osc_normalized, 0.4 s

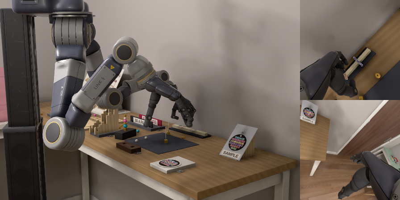R 348 -349 252, 0 0 -100, 100 0 0, 96, tips 15 -12 123, 21 106 124, 4 106 125, -13 107 122, -28 104 102. L 539 434 74, 0 -1 -100, -96 -28 1, 31, tips 16 -15 107, 16 -78 107, 6 -44 74, -10 -40 66, -21 -39 60. Base. Camera 182 -1493 528, 10 98 -18, 99 -11 -2

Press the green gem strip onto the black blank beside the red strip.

[0.000, 0.002, 0.001, 0.000, 0.000, 0.000, -1.00, 0.000, 0.000, 0.000, 0.000, 0.000, 0.000, 0.000, 0.000, 0.000, 0.000, 0.000, 0.000, 0.000, 0.000, 0.000, -0.019, 0.463, -0.111, -0.004, 0.000, 0.321, 0.37, 0.000, 0.000, 0.000, 0.000, 0.000, 0.000, 0.000, 0.000, 0.000, 0.000, 0.000, 0.000, 0.000, 0.000, 0.000, 0.000, 0.000, 0.000]
